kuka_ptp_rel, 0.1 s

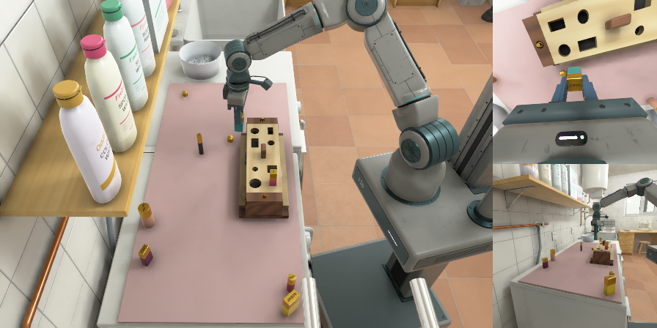R joints -102 -49 -120 94 -47 65 18, 480 -347 171, 0 0 -100, 40 91 0, 27. Torso joints 582. Base. Camera 692 601 1038, -16 -65 -75, -97 25 -1

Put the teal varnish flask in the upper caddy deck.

PTP_REL {A1 1.30, A2 2.42, A3 2.01, A4 3.82, A5 0.78, A6 -0.99, A7 0.94}
GRIP(19.2)
